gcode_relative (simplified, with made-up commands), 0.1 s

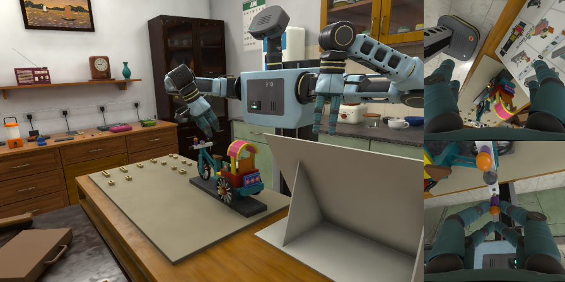R 378 -21 213, -46 12 -88, -25 -97 0, 7, tips 18 -11 130, 19 12 130, -19 7 130, -19 -4 130. L 300 370 261, 4 -8 -100, 87 49 0, 112, tips 19 66 131, 19 -66 131, -19 -66 131, -19 66 131. Base. Camera 976 752 404, -59 -77 -23, -78 62 -6

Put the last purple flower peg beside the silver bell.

T1 G91 G1 X0.3 Y0.5 Z-1.4 A0.0 B0.0 C0.0 S0.0
T1 M100 (thumb) 0.0 -0.9 0.0
T1 M100 (middle) 0.0 1.0 0.0
